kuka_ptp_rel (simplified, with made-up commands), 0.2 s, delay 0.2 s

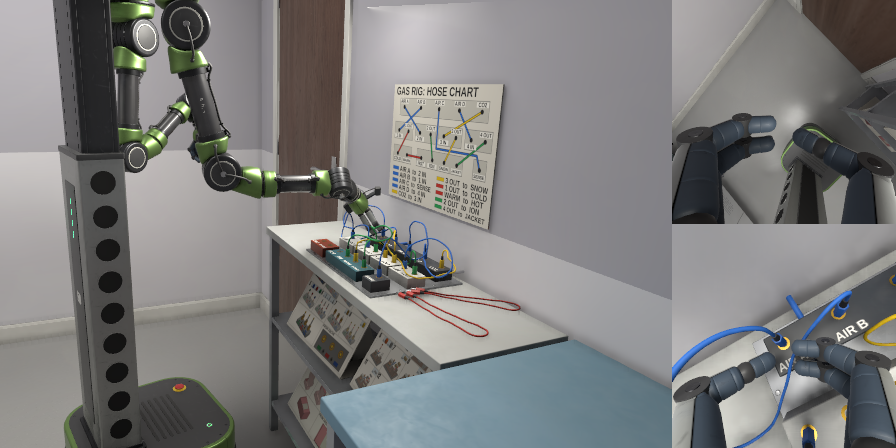R joints 19 7 83 49 -50 75, 649 -359 914, 57 -25 -78, -56 -81 -16, 16, tips 0 -17 129, 12 16 130, -12 17 131. L joints 26 -14 141 27 -110 100, 358 341 1058, 11 33 -94, 48 -84 -24, 16, tips 0 17 130, 12 -16 131, -12 -16 130. Torso joints 743. Base. Camera -448 -1573 1334, 59 77 -24, 80 -60 3

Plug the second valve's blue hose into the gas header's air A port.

R: PTP_REL {A1 0.00, A2 -0.03, A3 0.06, A4 0.01, A5 -0.01, A6 0.00}
R: GRIP(15.4)
